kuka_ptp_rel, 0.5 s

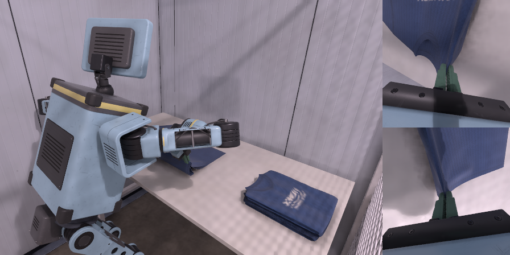R joints 119 43 -115 134 52 -75 9, 422 -166 894, 42 0 -91, 91 2 42, 4. L joints -8 77 22 124 63 -66 -59, 418 461 896, 42 0 -91, -91 0 -42, 4. Torso joints 435. Base. Camera -365 -880 1560, 69 60 -41, 67 -74 2

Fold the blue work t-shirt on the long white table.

R: PTP_REL {A1 -6.30, A2 -1.01, A3 -4.29, A4 5.23, A5 -11.47, A6 -3.74, A7 8.53}
R: GRIP(0.0)
L: PTP_REL {A1 -9.02, A2 -12.00, A3 5.99, A4 4.58, A5 -7.55, A6 -0.62, A7 -4.99}
L: GRIP(6.2)
